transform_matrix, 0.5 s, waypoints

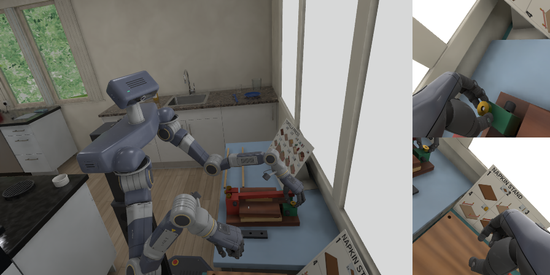R 414 -359 242, 0 0 -100, 99 17 0, 18, tips 15 24 125, 16 69 125, 7 44 74, -10 40 66, -22 39 59. L 676 24 96, 0 0 -100, -83 56 0, 17, tips 19 -33 124, 24 -66 126, 5 -64 125, -10 -40 60, -21 -39 54. Base. Camera 486 -847 887, -18 88 -43, 98 13 -13
right matrix: -0.172 0.985 -0.001 0.414 0.985 0.172 -0.002 -0.359 -0.002 -0.001 -1.000 0.242; gripper: 0.018; thumb: 0.015 0.024 0.125; index: 0.016 0.069 0.125; middle: 0.007 0.044 0.074; ring: -0.010 0.040 0.066; little: -0.022 0.039 0.059
left matrix: -0.562 -0.827 0.002 0.676 -0.827 0.562 0.003 0.024 -0.004 0.000 -1.000 0.096; gripper: 0.017; thumb: 0.019 -0.033 0.124; index: 0.024 -0.066 0.126; middle: 0.005 -0.064 0.125; ring: -0.010 -0.040 0.060; little: -0.021 -0.039 0.054
base: 0.000 0.000 0.000

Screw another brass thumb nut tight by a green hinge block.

right matrix: -0.172 0.985 0.000 0.414 0.985 0.172 -0.003 -0.359 -0.003 -0.001 -1.000 0.242; thumb: 0.015 0.023 0.125; little: -0.021 0.039 0.059
left matrix: -0.849 -0.528 0.007 0.676 -0.528 0.849 -0.002 0.023 -0.004 -0.006 -1.000 0.097; gripper: 0.022; thumb: 0.017 -0.031 0.124; index: 0.024 -0.068 0.126; middle: 0.006 -0.067 0.125; ring: -0.010 -0.040 0.061; little: -0.021 -0.040 0.056
